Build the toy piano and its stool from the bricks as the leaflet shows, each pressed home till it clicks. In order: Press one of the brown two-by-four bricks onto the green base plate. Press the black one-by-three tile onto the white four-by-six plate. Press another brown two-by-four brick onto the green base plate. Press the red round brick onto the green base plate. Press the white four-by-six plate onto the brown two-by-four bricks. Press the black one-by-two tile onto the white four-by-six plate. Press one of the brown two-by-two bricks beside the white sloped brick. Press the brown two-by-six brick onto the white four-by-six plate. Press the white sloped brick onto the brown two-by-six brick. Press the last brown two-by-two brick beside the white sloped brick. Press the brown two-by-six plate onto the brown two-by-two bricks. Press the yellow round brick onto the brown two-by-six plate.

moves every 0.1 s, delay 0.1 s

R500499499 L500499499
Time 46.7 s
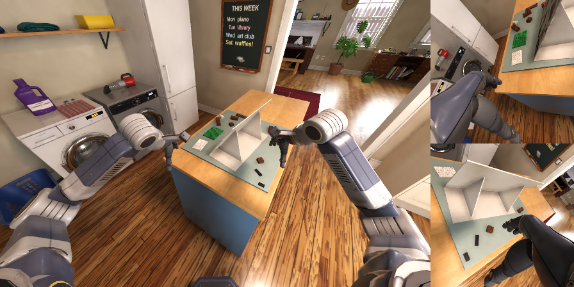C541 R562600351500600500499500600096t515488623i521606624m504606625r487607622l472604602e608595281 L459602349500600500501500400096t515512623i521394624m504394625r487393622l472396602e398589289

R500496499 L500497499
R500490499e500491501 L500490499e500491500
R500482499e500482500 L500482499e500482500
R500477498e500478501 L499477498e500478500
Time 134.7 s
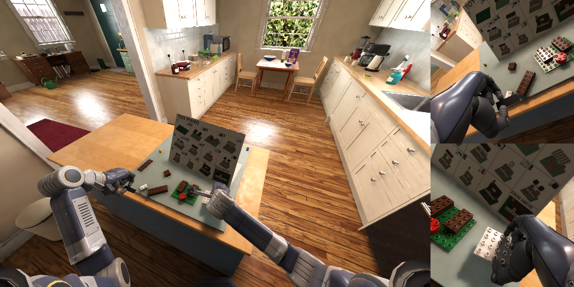C541 R499654334480598505526500597035t515513612i515581614m506544568r490541560l478540555e565631265 L410633333500600500472500404004t517468607i518441608m506456567r490458559l478459554e430631259

Rt500510499i501490498r500501498
hold
Rt500512498i501488497m500500498r500501498l500500499
hold
Rt501514498i502487497m500500498l500501498
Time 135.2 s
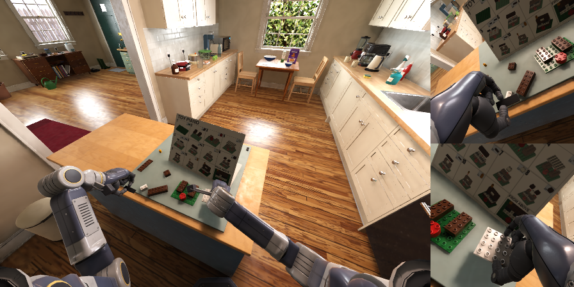C541 R499652334481598505526500597035t515513613i515581613m506545565r490542558l479541553e566630268 L410634333500600500472500404004t517468607i518441608m506456567r490458559l478459554e430631259

R501500499
R502500499i502486497m500500499r500501498
hold
hold
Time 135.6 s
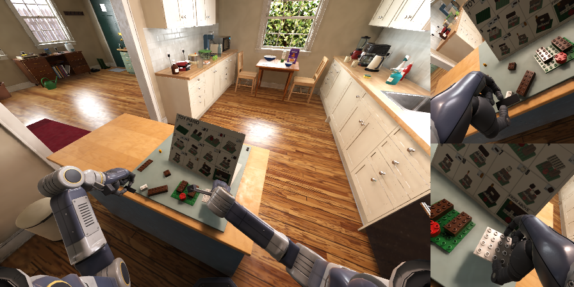C541 R499652334481598505526500597035t515513613i515581614m506545564r490543556l478542551e566630268 L410634333500600500472500404004t517468607i518441608m506456567r490458559l478459554e430631259

R488500506500501500500 L499500498
R475500513500503500500 L498500497
R465500518500504500500 L499501498500500499500
R460501521500504500500 L500500499
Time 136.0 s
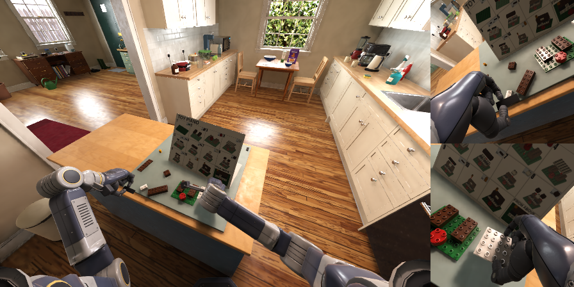C541 R489652339481598505529500596035t515513613i515581614m506545563r490543556l478542551e560626279 L409634332500600500472500404004t517468607i518441608m506456567r490458559l478459554e430631259

R457500522501505500500
R458500521501505500500e462476530
R461501518501504501500e464477523
R468504516501504501500
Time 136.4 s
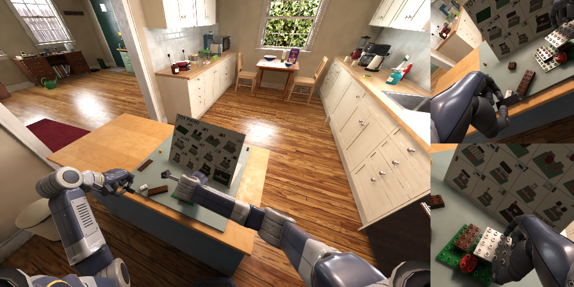C541 R471653348482598507536500593035t515513613i515581614m506545563r490543556l478542551e544616292 L409634332501600500472500404004t517468607i518441608m506456567r490458559l478459554e430631259

R481511510
R494515504
R501511501
R502504499
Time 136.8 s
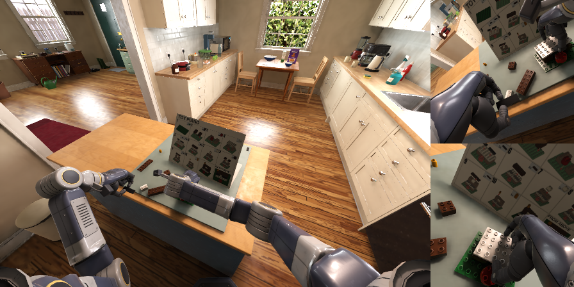C541 R465658352482598508538500593035t515513613i515581614m506545563r490543556l478542551e538614293 L409634332501600500472500404004t517468607i518441608m506456567r490458559l478459554e430631259

hold
hold
R501500499
R501501499
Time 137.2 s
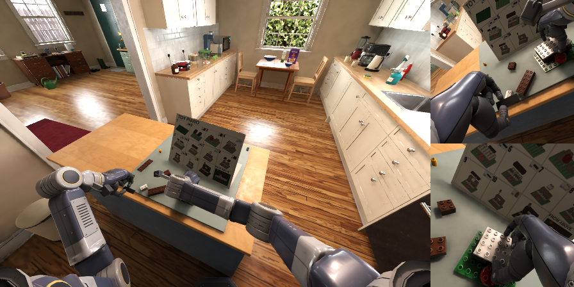C541 R465659352482598508538500593035t515513613i515581614m506545563r490543556l478542551e538614293 L409634332501600500472500404004t517468607i518441608m506456567r490458559l478459554e430631259

R501502499499500500500
R501503499
R501502499
R501502499
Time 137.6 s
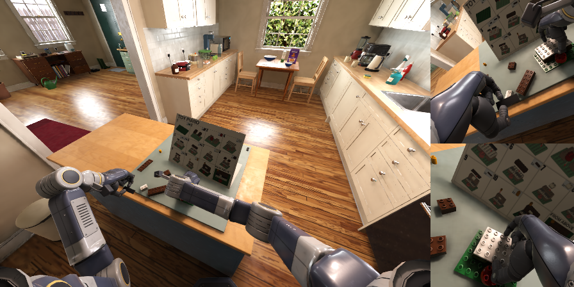C541 R465660352482598507538500593035t515513613i515581614m506545563r490543556l478542551e538614293 L409634332501600500472500404004t517468607i518441608m506456567r490458559l478459554e430631259

hold
hold
R501504499
R501508499
R501511499
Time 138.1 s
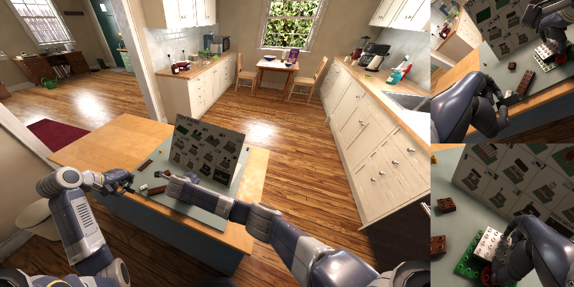C541 R465660352481598507537500593035t515513613i515581613m506545563r490543556l478542551e538614293 L409634332501600500472500404004t517468607i518441608m506456567r490458559l478459554e430631259

R501513499
R501516499
R501518498
R501520498
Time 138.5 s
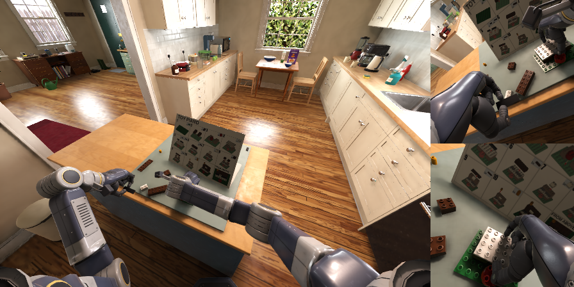C541 R464661353481598508537500593036t515511611i515580612m506545563r490543556l478542551e537614294 L409634333500600500472500404004t517468607i518441608m506456567r490458559l478459554e429631260

R501523498
R501524498
R501525498
R501525498
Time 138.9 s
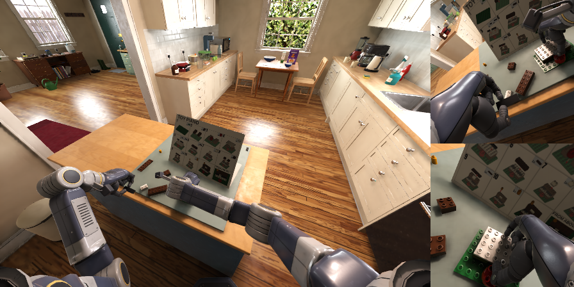C541 R464662354480598509537499593037t515511611i515581611m506545563r490543556l478542551e537615294 L409634333500600500472500404004t517468607i518441608m506456567r490458559l478459554e429632261

R501523498t500512500i501490500
R501517498t500508501i501494501m500500501r500499501
R501510498t500506502i501496502m500500502r500499503l500499502
R501504498m500499504r500498504l500498503
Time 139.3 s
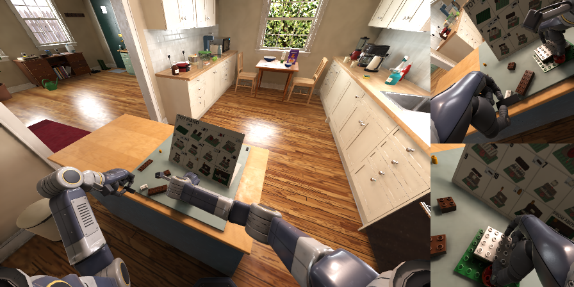C541 R464662353481598508537500593037t516511611i515581611m506545564r490543556l478542551e537615293 L409634333500600500472500404004t517468607i518441608m506456567r490458559l478459554e429631260

R501499498
R501499498t500506499i500495499m500500503r500499502l501499502
Rt500507498i500494498
hold
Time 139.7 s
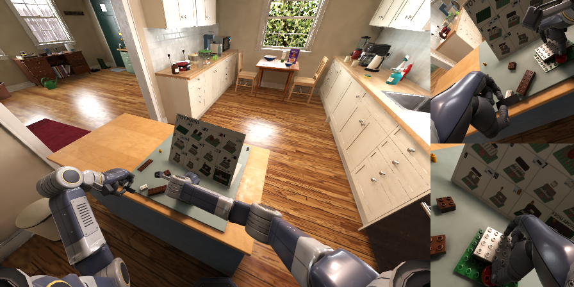C541 R465661352482598507538500593036t515512612i515581613m506544568r490541560l479540554e537614292 L409634332501600500472500404004t517468607i518441608m506456567r490458559l478459554e430631259

Rt501508498i501492498m500500499r500500499
hold
Rt500510498i501490498m500500498r499501499l500501499
R501499499t500505499i500495499m500500499l500500499
R501498499t499500500i499500500m500500501r500500501l500500501
R501497499t500499502i500502502l500499501
